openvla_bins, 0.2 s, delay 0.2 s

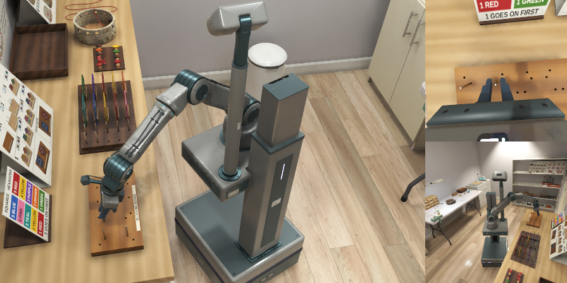R -367 235 1688, -37 69 62, -19 -71 68, 18. Base. Camera 1458, 4 -70 -71

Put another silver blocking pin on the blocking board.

121 97 141 128 128 128 43 128 128 128
